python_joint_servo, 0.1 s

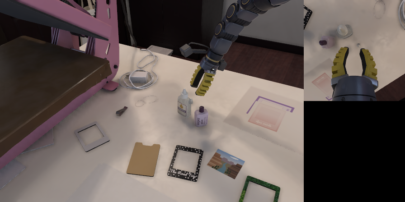R joints 2 25 -3 12 31 19 87, 554 109 73, 6 41 -91, 98 -18 -2, 30. Camera 15 448 536, 73 -26 -63, -38 -92 -7
arm.servo_j([0.043, 0.438, -0.049, 0.203, 0.539, 0.332, 1.513])
arm.gripper.move(0.030)

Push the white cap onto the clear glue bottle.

arm.servo_j([0.025, 0.470, -0.048, 0.167, 0.512, 0.334, 1.598])
arm.gripper.move(0.028)
